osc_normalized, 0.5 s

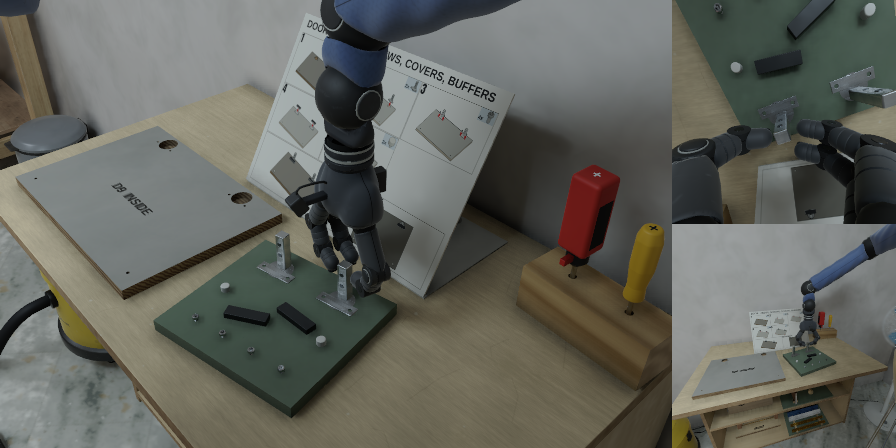R 613 -357 53, 0 0 -100, 68 73 0, 27, tips 0 -25 159, 15 24 160, -15 24 160. Base. Camera -70 -589 662, 76 28 -59, 33 -94 -1

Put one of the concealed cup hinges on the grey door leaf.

[0.004, -0.002, -0.006, 0.000, 0.000, 0.000, 0.78, 0.000, 0.037, -0.007, 0.000, -0.032, 0.001, 0.000, -0.032, 0.001, 0.000, 0.000, 0.000]
